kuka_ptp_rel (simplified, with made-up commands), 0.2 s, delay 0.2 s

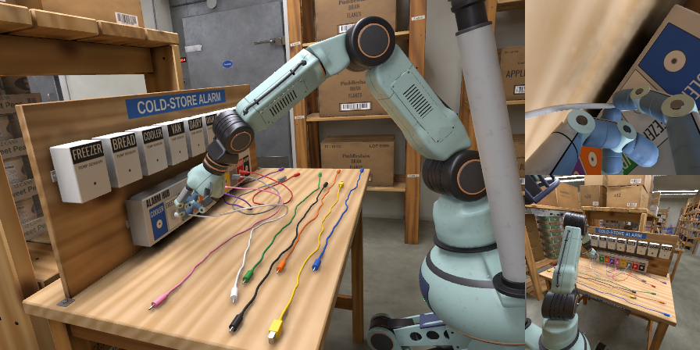R joints -28 17 95 -44 30 58, 590 228 68, 58 1 -81, 81 1 58, 16, tips 0 28 102, 9 4 141, -9 4 142. Torso joints 81. Base. Camera 103 909 371, 37 -89 -26, -93 -36 -8

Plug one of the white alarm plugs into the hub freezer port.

PTP_REL {A1 0.72, A2 1.37, A3 -2.38, A4 1.83, A5 0.32, A6 -2.40}
GRIP(0.0)
SET_base({forward -0.3, left 0.0, turn_left 0.01})
